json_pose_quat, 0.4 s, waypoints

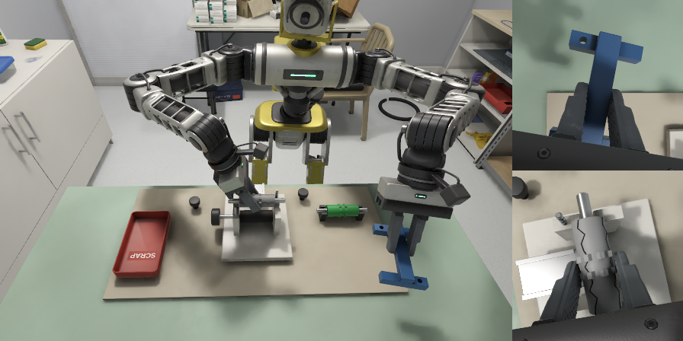R 491 -127 957, 8 46 -88, 99 7 12, 35. L 644 146 1030, 49 -7 -87, -13 -99 0, 21. Camera 931 -114 1498, -71 -2 -71, -4 100 2
{"right": {"position": [0.491, -0.127, 0.957], "rotation": [0.132, -0.652, -0.718, -0.204], "gripper": 0.035}, "left": {"position": [0.644, 0.146, 1.030], "rotation": [0.017, 0.964, -0.063, 0.257], "gripper": 0.021}}

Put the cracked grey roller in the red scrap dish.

{"right": {"position": [0.501, -0.161, 1.002], "rotation": [0.115, -0.724, -0.653, -0.193], "gripper": 0.000}, "left": {"position": [0.644, 0.146, 1.031], "gripper": 0.000}}
